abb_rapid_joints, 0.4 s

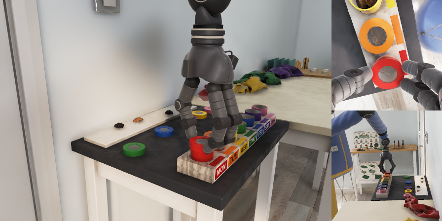R joints 114 -1 -108 117 -63 13 25, 508 192 74, 0 0 -100, -100 -5 0, 43, tips 0 -33 176, 15 32 178, -15 32 178. Torso joints 567. Camera 122 525 274, 81 -51 -28, -53 -85 1
MoveAbsJ [114.1,-1.0,-108.0,117.3,-63.2,13.0,24.6], vmax, fine, tool0;
g_MoveTo 43.2;
Set_thumb [0.0,-33.3,176.0];
Set_index [15.2,32.4,177.9];
Set_middle [-15.2,32.4,177.9];
Set_torso [567.4];

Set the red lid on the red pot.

MoveAbsJ [113.8,-1.1,-108.2,117.1,-63.2,13.0,24.4], vmax, fine, tool0;
g_MoveTo 47.3;
Set_thumb [0.0,-35.9,176.1];
Set_index [15.2,35.0,178.1];
Set_middle [-15.2,35.1,178.2];
